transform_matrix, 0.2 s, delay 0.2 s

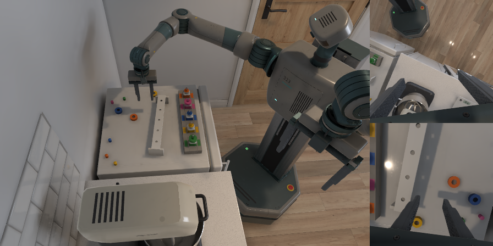R 540 -533 954, -1 0 -100, 81 -58 -1, 55. L 538 234 1351, 0 0 -100, 0 100 0, 128. Base. Camera 993 278 1940, -41 -45 -79, -77 64 3
right matrix: 0.582 0.813 -0.006 0.540 0.813 -0.582 0.004 -0.533 -0.001 -0.007 -1.000 0.954; gripper: 0.055
left matrix: -1.000 -0.001 -0.001 0.538 -0.001 1.000 0.002 0.234 0.001 0.002 -1.000 1.351; gripper: 0.128
base: 0.000 0.000 0.000

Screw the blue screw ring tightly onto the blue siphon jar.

right matrix: -0.202 0.979 -0.003 0.605 0.979 0.202 0.000 -0.581 0.000 -0.003 -1.000 0.932
left matrix: -1.000 0.000 -0.001 0.538 0.000 1.000 0.001 0.234 0.001 0.001 -1.000 1.351
